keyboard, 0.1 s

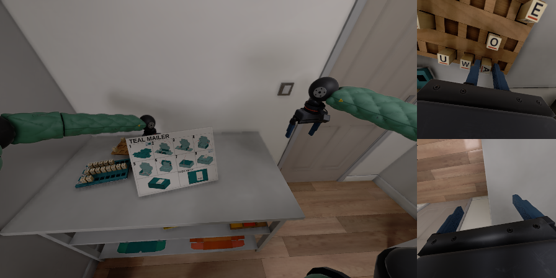R 429 395 522, 0 100 0, -99 0 -15, 110. L -349 633 666, 0 100 0, 100 0 -2, 28. Base. Camera 1476, 0 63 77, 100 0 0

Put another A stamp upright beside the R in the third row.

L> x16
